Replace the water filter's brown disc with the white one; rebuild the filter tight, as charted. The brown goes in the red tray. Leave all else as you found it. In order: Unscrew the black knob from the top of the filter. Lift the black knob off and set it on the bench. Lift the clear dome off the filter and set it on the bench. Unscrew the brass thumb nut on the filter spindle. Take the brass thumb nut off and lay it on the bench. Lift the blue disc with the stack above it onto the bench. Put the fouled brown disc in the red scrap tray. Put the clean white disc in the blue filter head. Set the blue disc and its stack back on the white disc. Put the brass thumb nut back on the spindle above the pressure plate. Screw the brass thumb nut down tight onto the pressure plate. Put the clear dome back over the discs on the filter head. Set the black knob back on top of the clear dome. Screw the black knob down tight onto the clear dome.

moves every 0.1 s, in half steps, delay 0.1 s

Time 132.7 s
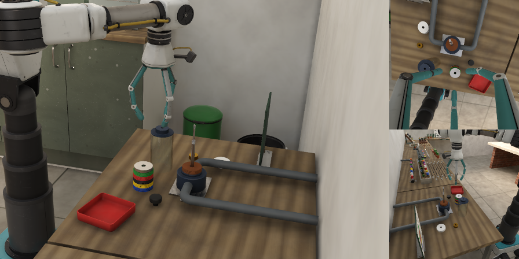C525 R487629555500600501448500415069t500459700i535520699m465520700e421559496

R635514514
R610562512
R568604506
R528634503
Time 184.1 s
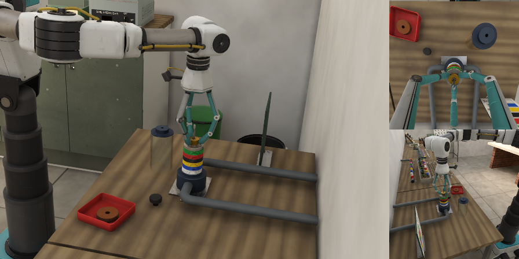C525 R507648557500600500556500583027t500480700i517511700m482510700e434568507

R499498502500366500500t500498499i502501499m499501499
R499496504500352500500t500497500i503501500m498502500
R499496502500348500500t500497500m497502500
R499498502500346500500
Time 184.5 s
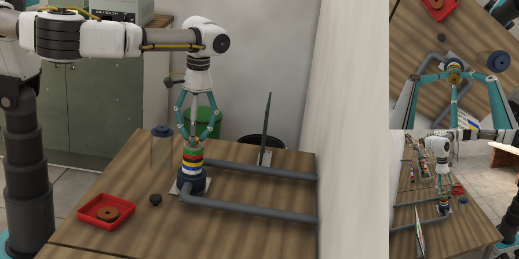C525 R507648557500600500488500599032t500477700i519512699m480511700e434568507

R499498502500346500500i501500500
R497498503500346500500i501500500
R497498503500346500500
R497498503501346498500
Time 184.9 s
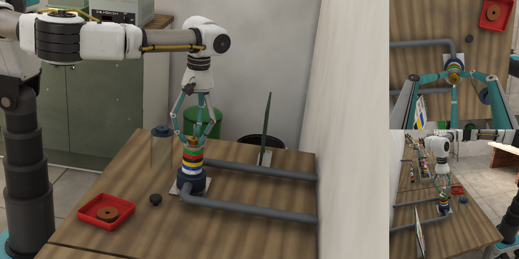C525 R507648557500600500411500545035t500476700i520512699m479512700e434569507

R499498502501346498500
R499496502501348498500e497498497
R499496502498348499500
R499496502498346499500
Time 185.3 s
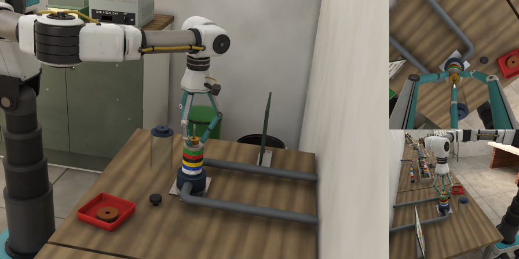C525 R507648557500600500408500461035t500476700i520512699m479512700e434569506

R497498503500346500500
R497498503500346500500
R497498501500346500500
R499498502500346500500
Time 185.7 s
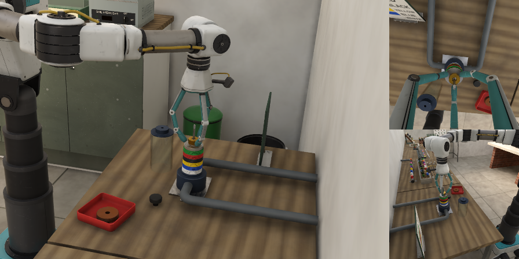C525 R507648557500600500471500404035t500476700i520512699m479512700e434570507

R499498504500346500500
R499498504500346500500
R499498504500346500500
R499498502500346500500
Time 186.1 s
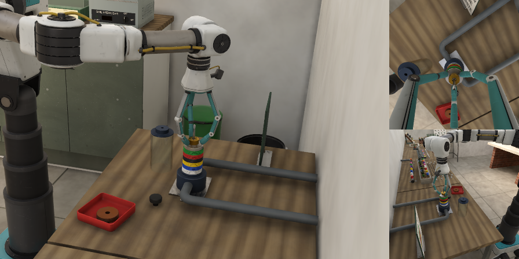C525 R507648557500600500545500411035t500476700i520512699m479512700e434571507

R499498502500348500500e500498500
R499498502500348500500
R497496503500346500500
R497498503500354500500
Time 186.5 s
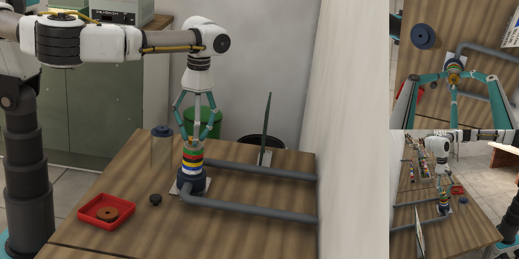C525 R507648557500600500597500477035t500476700i520512699m479512700e434570507

R497498503500394500500
R499498502500442500500
hold
hold
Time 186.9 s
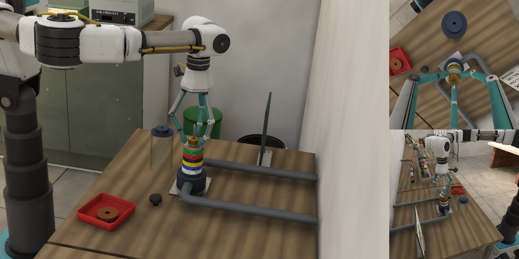C525 R507648557500600500597500523035t500476700i520512699m479512700e434571507

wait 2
R497498503500502500500t500506500i496498500m505497500
R497498503500504500500
R497498503500506500500t500506500i496498500m505497500
R499498504500514500500t500501499i496498500m501499499
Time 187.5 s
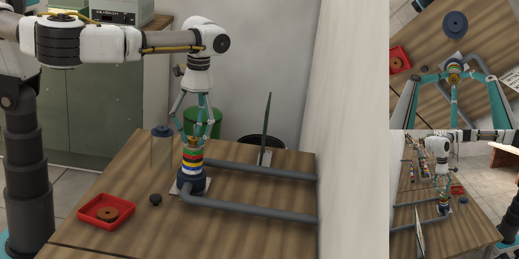C525 R507648557500600500598500521027t500480700i517510699m482511700e434571506

R499498504500554500500t500505498i496498499m505497498
R499498502500598500500t500511496i489493496m513492495
R499498502500632500500t500514496i486492494m516489494
R499496502500648500500i486493495
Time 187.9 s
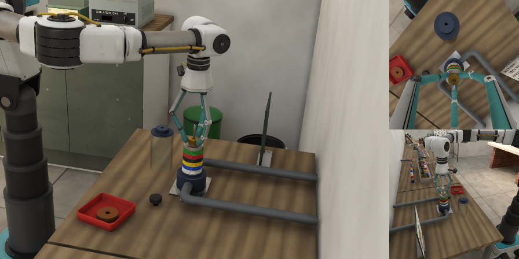C525 R507648557500600500598500478025t500481699i516508699m484511699e434571506

R499496502500652500500i485494495m514488494e502496501
R497496501500654500500i485495495m514487494
R497496501500654500500
R497496503500654500500
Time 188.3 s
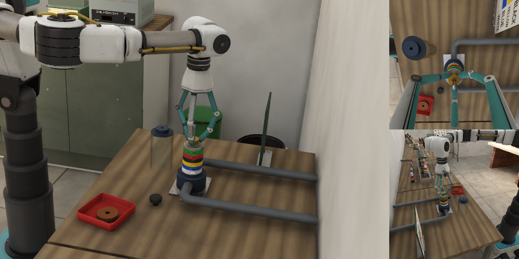C525 R507648557500600501547501412024t500482699i516509699m484511699e434570506

R497496503500654500500t500513496i484494495m515486494
R497496503500654500500t500514496i482493494m517485493
R497496503500654500500t500516495i480492493m519483492
R497496503499654502500t500517495i479491492m520483491e503494503
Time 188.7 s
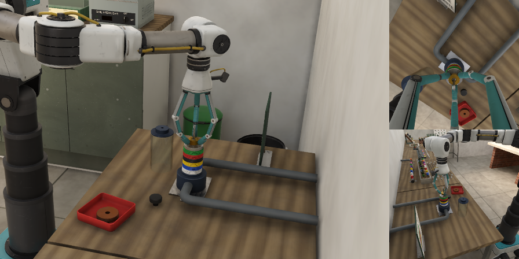C525 R507648556500600501462501407024t500482699i516509699m484511699e433570506

R496496505499654502500
R496496505500654500500m520483491
R496496505500654500500
R496496505500652500500
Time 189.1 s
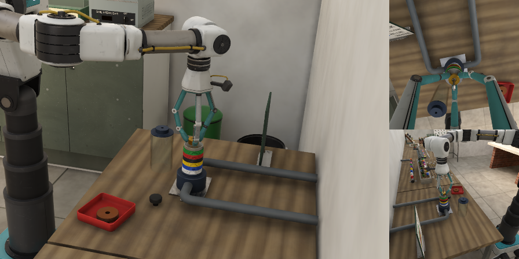C525 R507648556500600500409500459024t500482699i516509699m484511699e433569506

R498496506500652500500
R498496506500652500500i479492492m519482492
R498496506500654500500
R498496506500654500500e503494503
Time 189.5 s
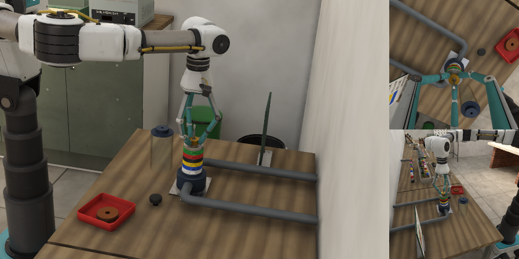C525 R507648556500600500410500543024t500482699i515509699m484511699e433569506

R500496506500654500500
R500496506500654500500
R500496506500654500500
R501496504500654500500
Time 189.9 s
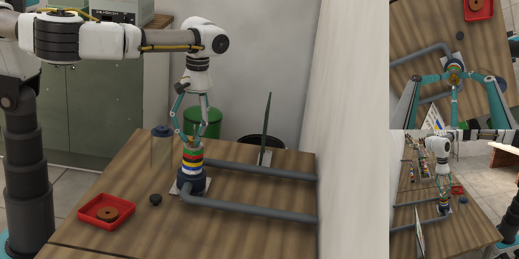C525 R507648556500600500475500597024t500482699i515509699m483510700e433568506

R501496504500654500500
R501496504500646500500
R501496503500606500500
R501496503
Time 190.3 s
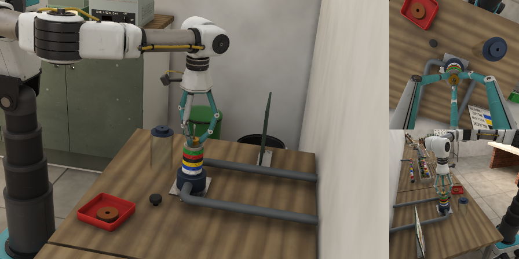C525 R507648557500600500561500579024t500482699i515509699m483510700e434568507

R501496503500522500500
hold
hold
hold
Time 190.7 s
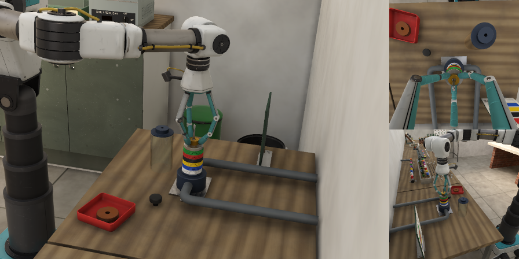C525 R507648557500600500569500572024t500482699i515509699m483510700e434568507

R501496503500494500500t500508498i489496497m510491496
R501496503500482500500t500501500i500500501m500500501
R501496503501442498500t500499500i501500500m499501500e497496497
R499498502501400498500t500499500i501501500m499501500
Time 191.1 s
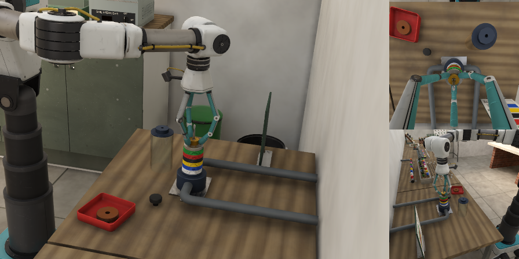C525 R507648557500600500562500579027t500480700i516510700m482510700e434568507

R499498502501366498500t500499499i502501499m498501499
R499498502500352500500t500498500m497502500
R499498502498348499500t500497500i502501500
R499498502498346499500t500498500i502501500
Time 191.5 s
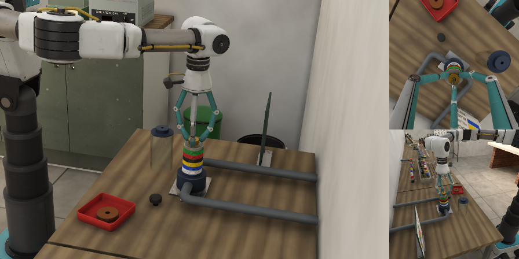C525 R507648557500600500488500599032t500478700i518511699m479512700e434568506

R499498504500346500500i502501500
R497496503500346500500
R497498503500346500500i501500500
R497498501500346500500e500498500
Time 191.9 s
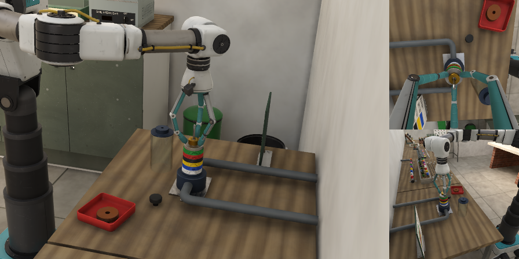C525 R507648557500600500411500545034t500477699i520512699m479512700e434569506

R497498501500346500500t500499500
R499496502500346500500i501500500
R499498504501346498500
R499498504501348498500
